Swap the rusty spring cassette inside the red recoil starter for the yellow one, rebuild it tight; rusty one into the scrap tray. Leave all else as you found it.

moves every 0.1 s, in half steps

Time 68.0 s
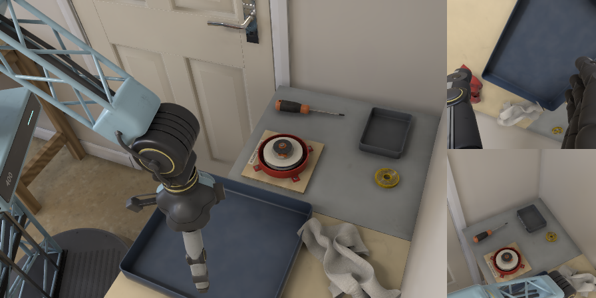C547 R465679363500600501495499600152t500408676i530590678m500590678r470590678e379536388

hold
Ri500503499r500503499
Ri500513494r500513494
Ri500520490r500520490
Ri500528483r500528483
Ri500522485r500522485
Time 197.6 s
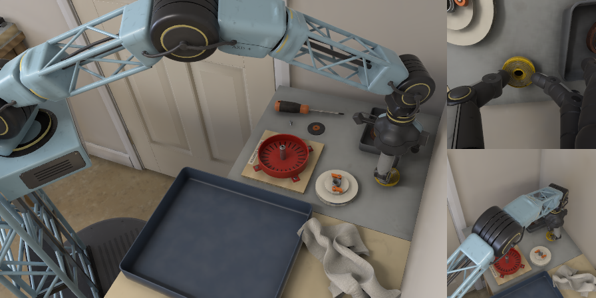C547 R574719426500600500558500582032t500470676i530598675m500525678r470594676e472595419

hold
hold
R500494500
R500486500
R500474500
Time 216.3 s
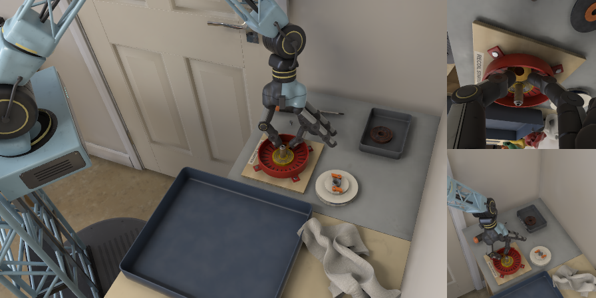C547 R512719457494595468598500482017t500479676i530625657m500519678r470624657e445562476

Rt500502499m500496499
Rt500504498i500495504m500492497r500495504
Rt500507497i500493506m500487496r500493506
Ri500493506r500492506
Ri500492506m500489496r500492506
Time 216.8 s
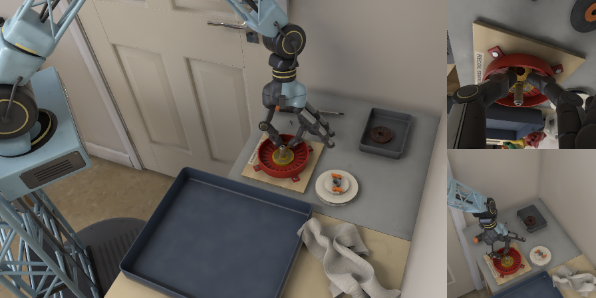C547 R512719457494595468598500482014t500481676i530619662m500518678r470618662e445562476

Ri500492506r500492506
Ri500492506r500492505
Ri500492505r500492505
Ri500492505r500492505
Ri500492505r500492505
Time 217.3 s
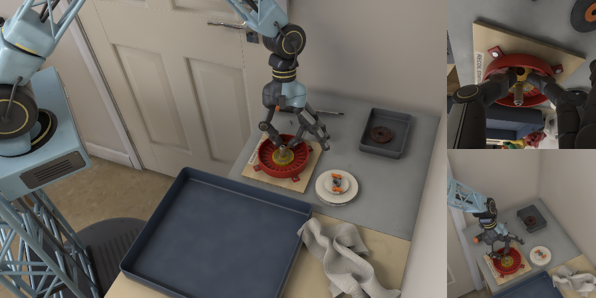C547 R512719457494595468598500482014t500481676i530607670m500518678r470607670e445562476

Ri500492504r500492505
R500496500r500491504
R500490500506500499500
R498480498515500497500i500496502r500495502
R497472493523500496500
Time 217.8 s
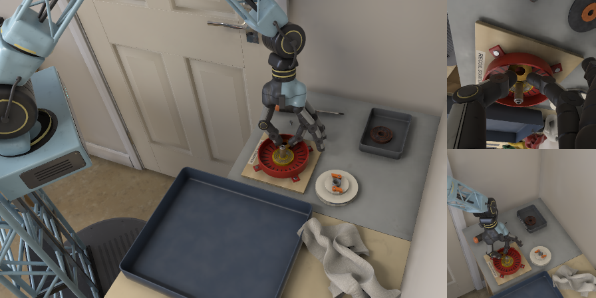C547 R512717458495596472598500482014t500481676i530598675m500518678r470595676e444560472

R498470489529500495500
R500468490531500496500
R498466489527500495500
R499468494521500496500
R499476496516502499500
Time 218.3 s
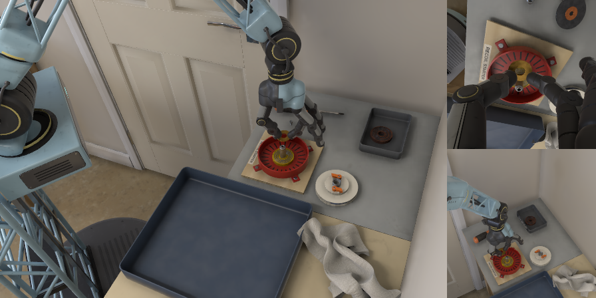C547 R512709456500600495598499483014t500481676i530595676m500518678r470594676e440550451

R501486496510502500500
R500494498
hold
hold
hold
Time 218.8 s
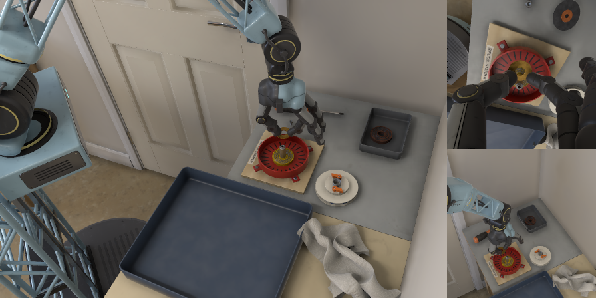C547 R512707456500600500598500482014t500481676i530595676m500518678r470594676e439548447

hold
R498494500
R498486498
R498478489500498500500
R497476481
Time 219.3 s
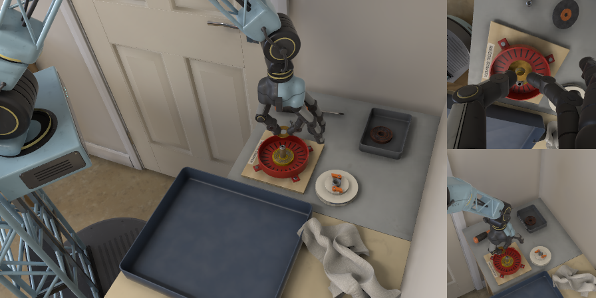C547 R512705455500600500598500482014t500481676i530595676m500518678r470594676e438547446

R495482473
R494494468500498500500
R494510468
R495520471500498500500
R497524481
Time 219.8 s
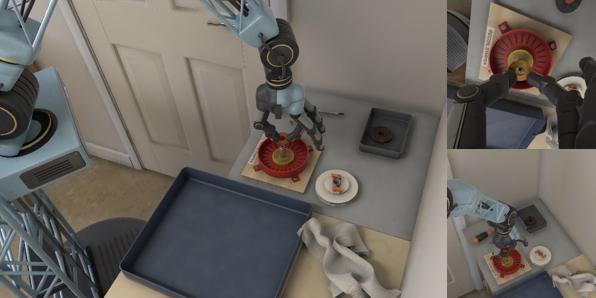C547 R510704447500600500599500484014t500481676i530595676m500518678r470594676e437546442

R498520491
hold
R500502500
hold
hold
hold
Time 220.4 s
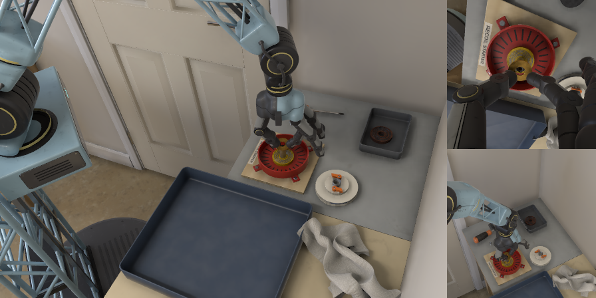C547 R510707446500600500599500484014t500481676i530595676m500518678r470594676e439547441

R500500500
R500504500
R500508500
R500512502
R500512502
R498512500501500496500
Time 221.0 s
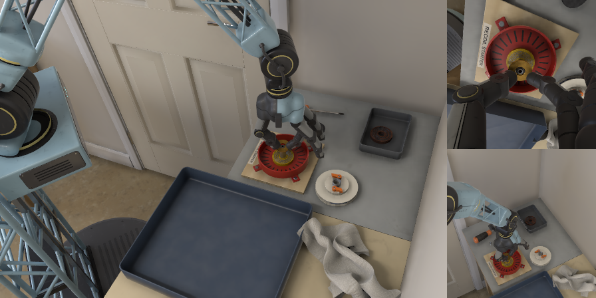C547 R510709446500600500599500484014t500481676i530595676m500518678r470594676e440548442

R496510499498500487500
R494512501498500479500
R493512503496500479500
R496512501497500483500
R498512502
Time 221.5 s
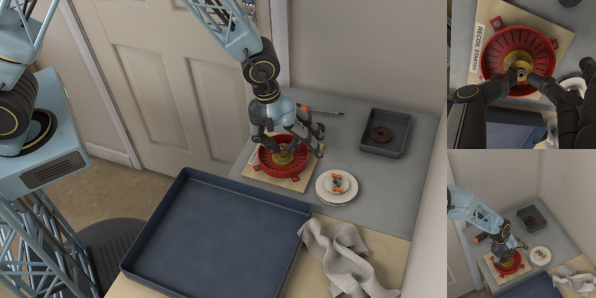C547 R509713446514599498598485484014t500481676i530595676m500518678r470594676e438547445

R498510502
hold
hold
hold
R500504500
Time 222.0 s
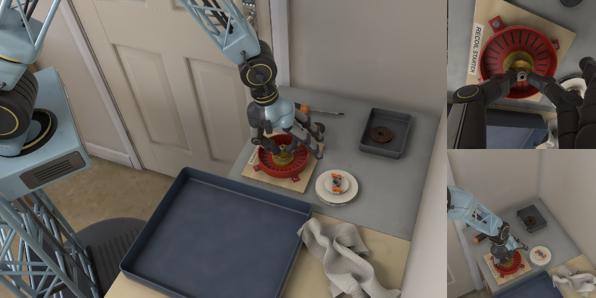C547 R509714446515599497597484484014t500481676i530595676m500518678r470594676e438547446

R500510500
R502514500502500502500
R502516500501500506500
R502514500502500511500
R502510500502500513500
